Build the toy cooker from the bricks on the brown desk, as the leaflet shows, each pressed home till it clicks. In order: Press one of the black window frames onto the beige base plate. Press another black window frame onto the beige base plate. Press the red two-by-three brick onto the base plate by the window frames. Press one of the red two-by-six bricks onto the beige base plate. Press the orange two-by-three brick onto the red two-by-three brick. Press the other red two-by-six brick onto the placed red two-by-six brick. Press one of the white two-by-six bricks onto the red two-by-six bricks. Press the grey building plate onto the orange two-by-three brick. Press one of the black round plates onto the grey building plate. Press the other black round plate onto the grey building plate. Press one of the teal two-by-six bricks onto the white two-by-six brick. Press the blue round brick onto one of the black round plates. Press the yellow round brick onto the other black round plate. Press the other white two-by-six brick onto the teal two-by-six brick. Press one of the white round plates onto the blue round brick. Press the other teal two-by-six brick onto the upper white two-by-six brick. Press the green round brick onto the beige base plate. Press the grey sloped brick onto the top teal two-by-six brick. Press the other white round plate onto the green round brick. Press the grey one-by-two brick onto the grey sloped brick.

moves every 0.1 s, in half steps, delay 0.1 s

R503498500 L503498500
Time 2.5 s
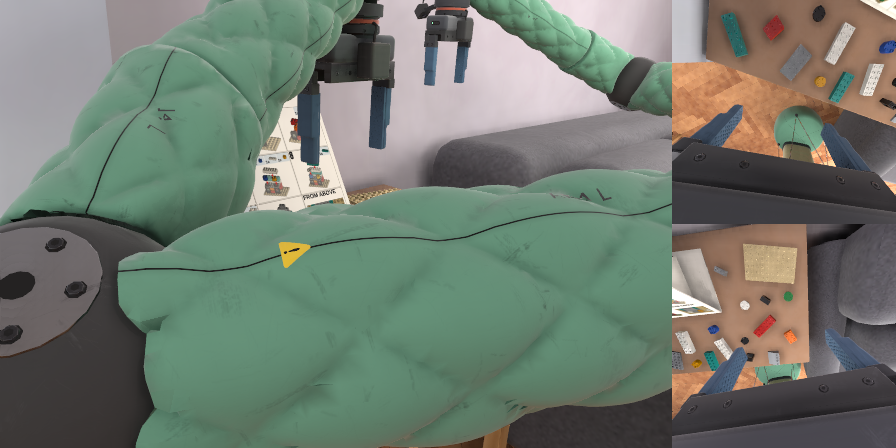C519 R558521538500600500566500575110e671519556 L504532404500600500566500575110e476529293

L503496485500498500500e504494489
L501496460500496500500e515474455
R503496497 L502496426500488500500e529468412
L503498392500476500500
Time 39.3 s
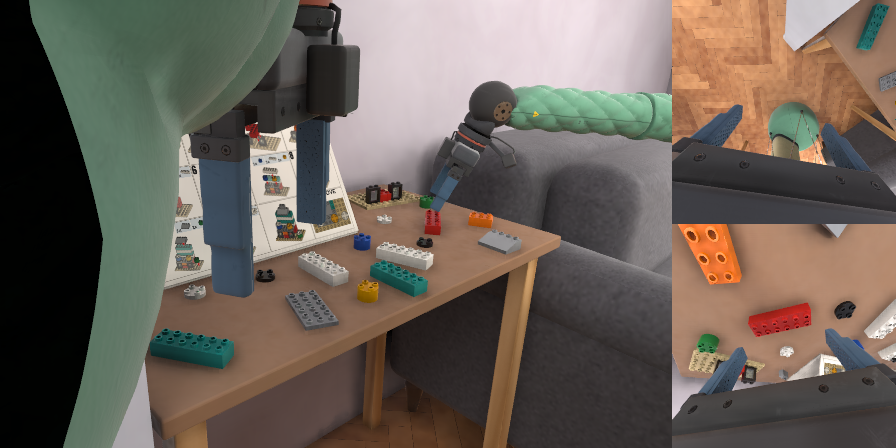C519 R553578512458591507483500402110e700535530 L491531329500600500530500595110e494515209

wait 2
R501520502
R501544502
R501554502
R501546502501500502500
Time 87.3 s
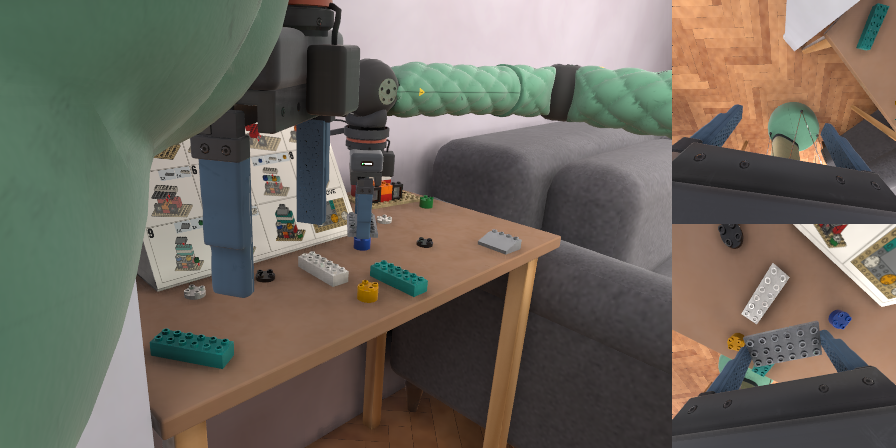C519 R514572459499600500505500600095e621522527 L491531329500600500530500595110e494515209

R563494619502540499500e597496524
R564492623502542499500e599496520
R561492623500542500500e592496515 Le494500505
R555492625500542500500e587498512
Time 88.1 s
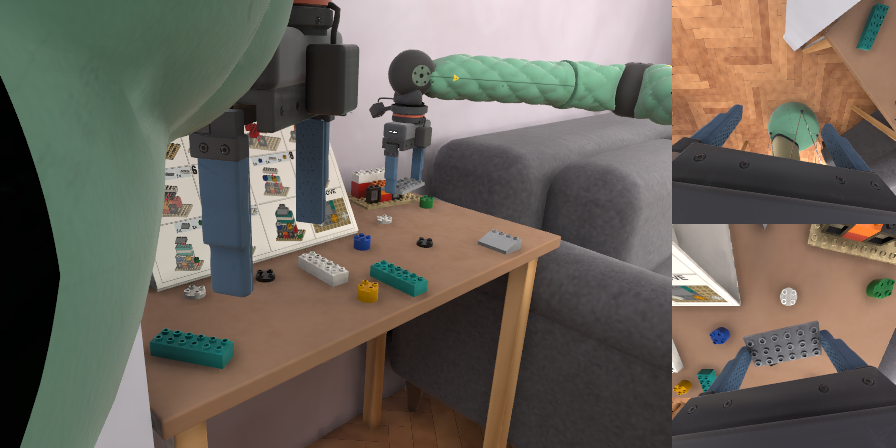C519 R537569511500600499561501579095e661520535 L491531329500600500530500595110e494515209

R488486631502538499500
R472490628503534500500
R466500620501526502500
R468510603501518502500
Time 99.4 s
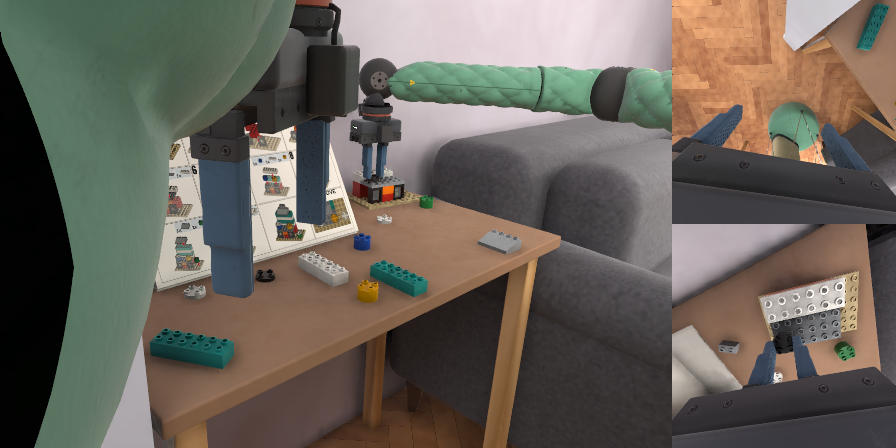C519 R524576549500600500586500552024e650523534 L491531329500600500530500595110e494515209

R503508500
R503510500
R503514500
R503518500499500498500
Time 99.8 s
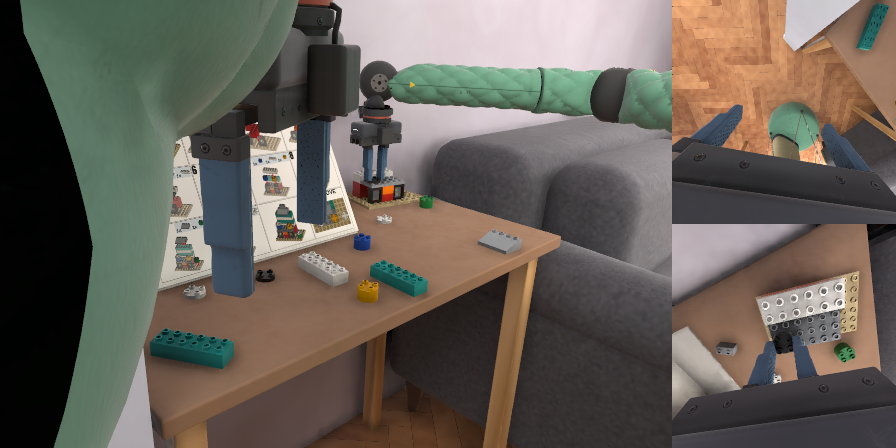C519 R525577549500600499586500551024e650524534 L491531329500600500530500595110e494515209

hold
hold
R503508500
R503502500500500500500
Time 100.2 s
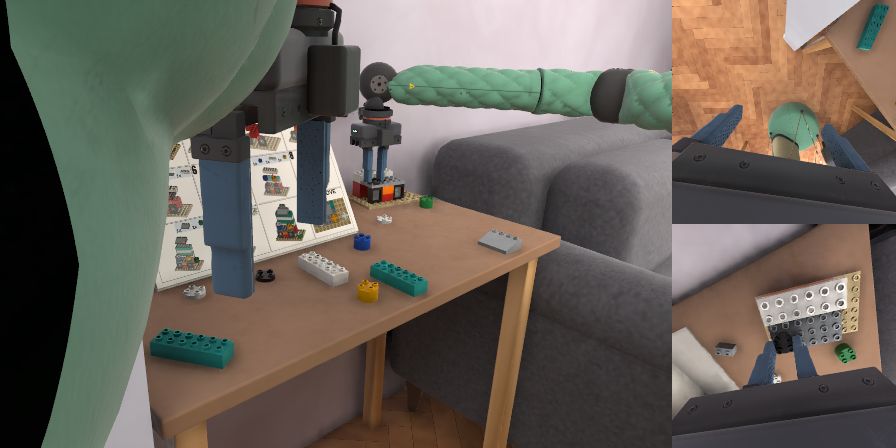C519 R525578549500600499586500551024e650524534 L491531329500600500530500595110e494515209

R503500500
R503498500500500500514
R503498500500500500508
hold
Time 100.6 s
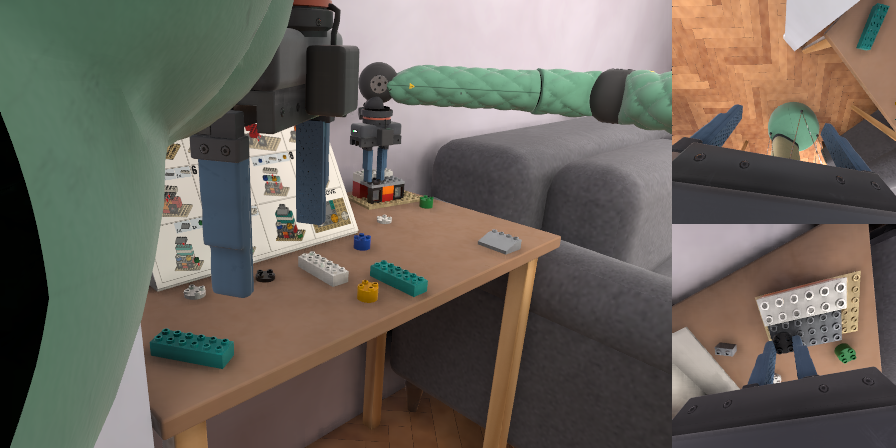C519 R525577549500600499586500551024e650524534 L491531329500600500530500595110e494515209

hold
hold
hold
R505480493
R510464484
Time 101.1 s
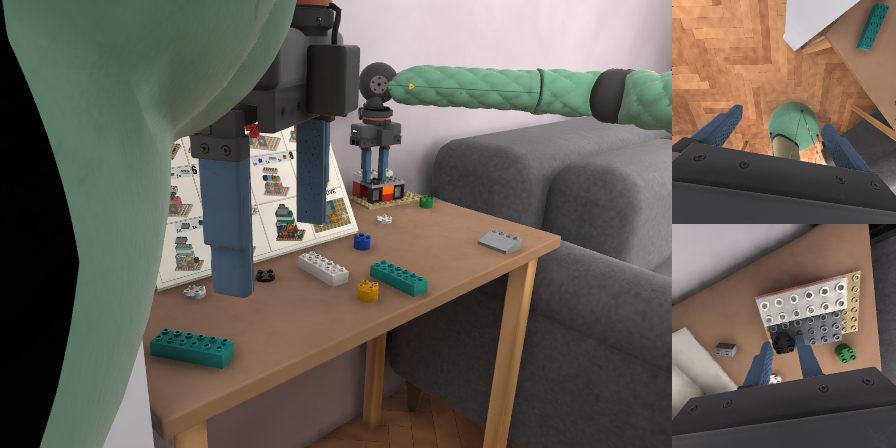C519 R525577549501600499586500551032e650524534 L491531329500600500530500595110e494515209

R526462456501502502500
R542474425500504500507
R550486403500508500500e539494504
R550496393500510500500 Le491502508
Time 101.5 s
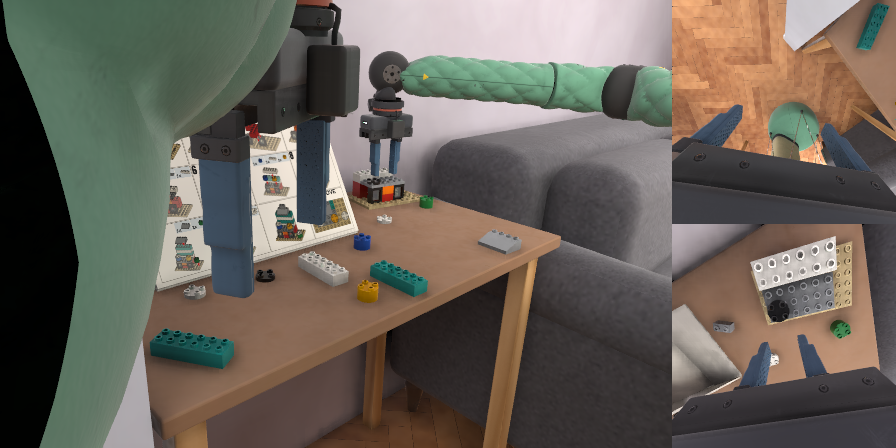C519 R531571537500600500587500550039e656522534 L491531329500600500530500595110e494515209

R532500397500510500500
R509500400497508500500
R484504397497508500500
R464502395499510498500
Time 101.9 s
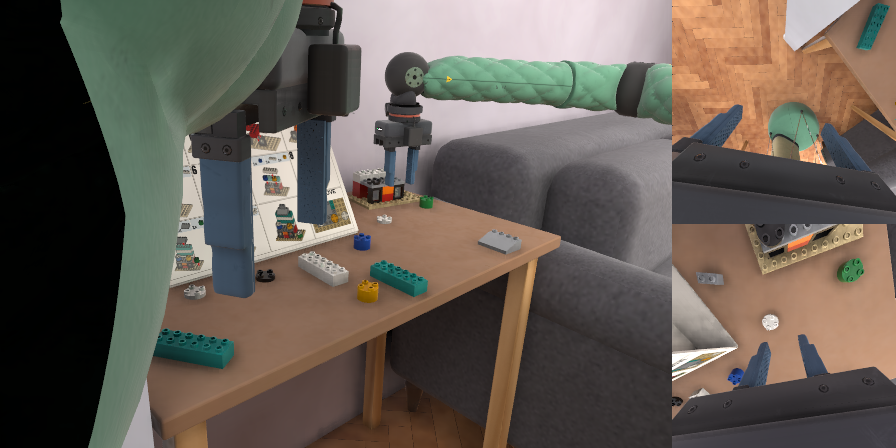C519 R535571516500600500590500544039e661520535 L491531329500600500530500595110e494515209

R444502393500512500500
R428502391500512500500
R417500395498512501500
R411500400498512501500
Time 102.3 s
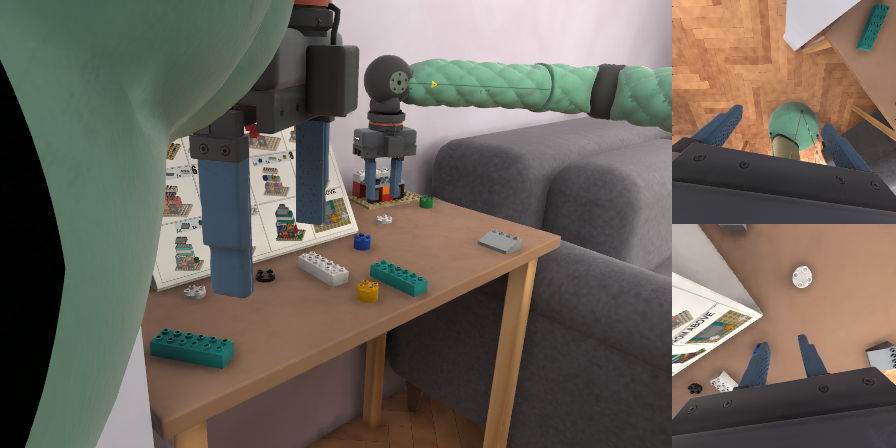C519 R522572494501600500593499536039e645522533 L491531329500600500530500595110e494515209

R410500405500512500500
R408500405500512500500e375502460
R406498406501512502500e378498454
R407498408500512503500e382498449
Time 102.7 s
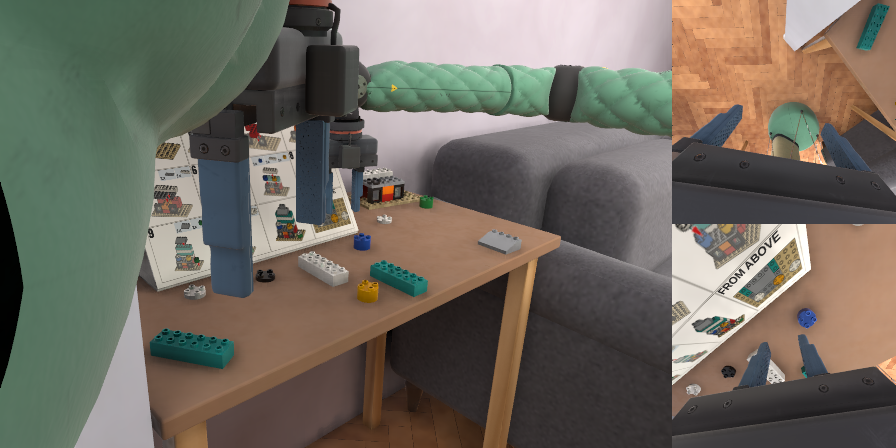C519 R502573473501600500596499527039e620522526 L491531329500600500530500595110e494514209

R409500407500512503500e383506441 Le492504506
R407498408501510502500
R418502417501508502500
R432514429
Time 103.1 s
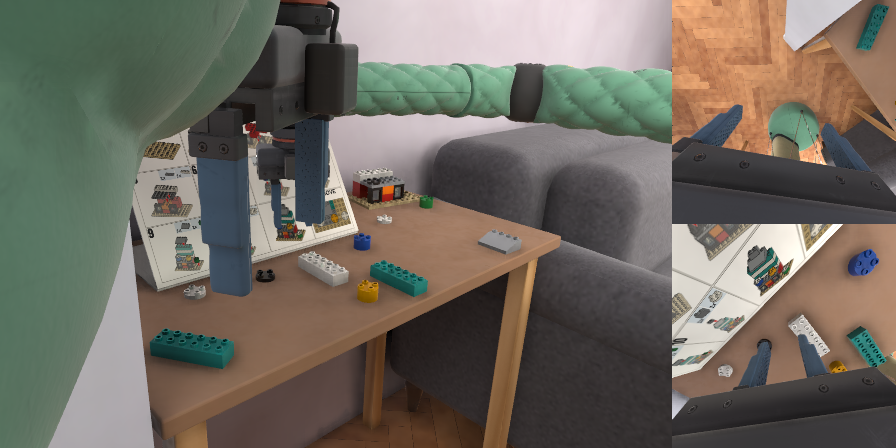C519 R482573454501600501598499520039e596522515 L491531329500600500530500595110e494515209

R455522454
R481526479
R497518497
hold
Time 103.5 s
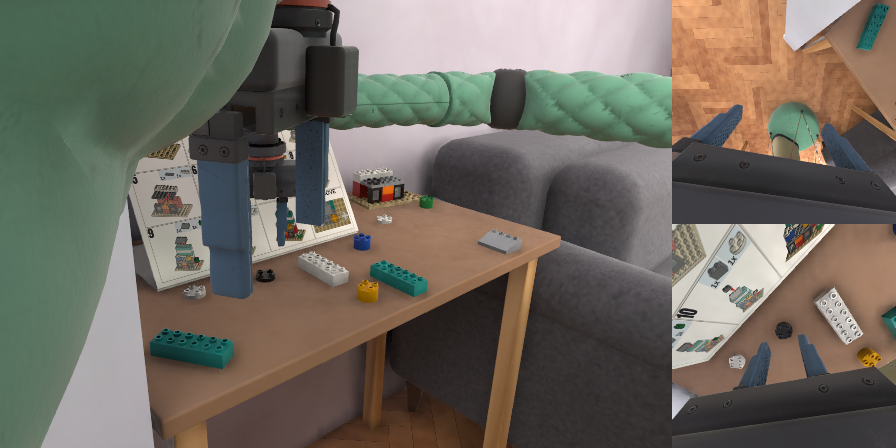C519 R474578446500600501598499518039e585524507 L491531329500600500530500595110e493515210

hold
hold
hold
hold
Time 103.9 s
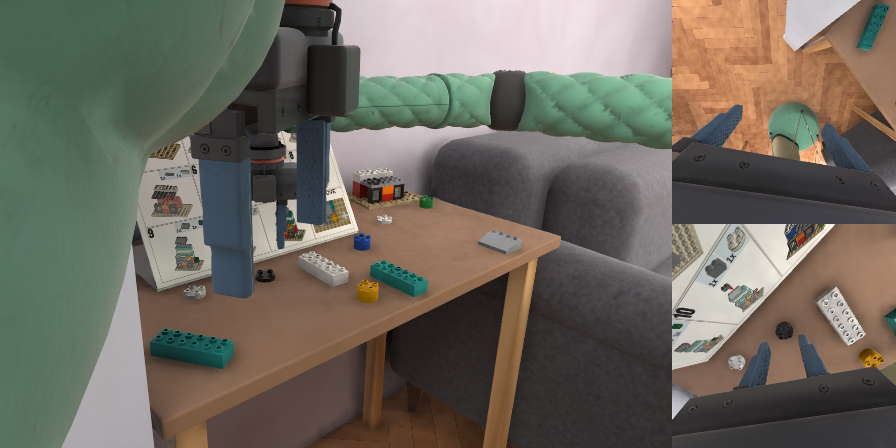C519 R474579445500600501598500519039e584525507 L491531329500600500530500595110e494515209

hold
hold
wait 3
R504520499
R504542499498502501500
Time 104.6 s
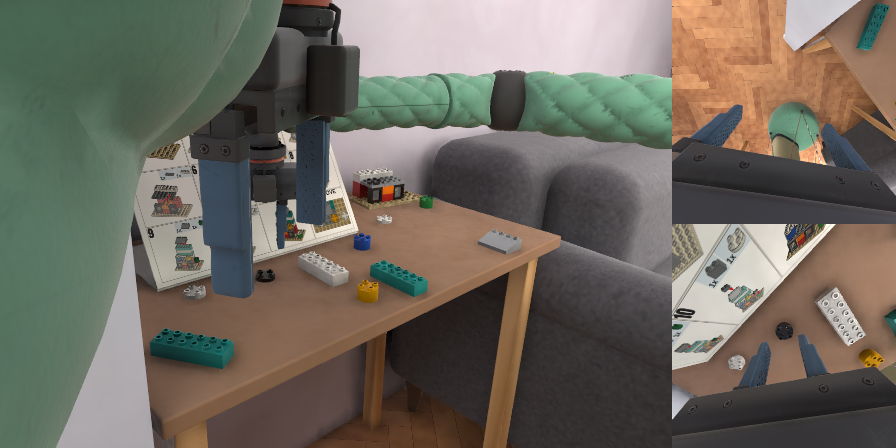C519 R474579446500600501598500518039e585525507 L491531329500600500530500595110e494515209

R504556499
R503546500
R503528500
R503506500500500500500
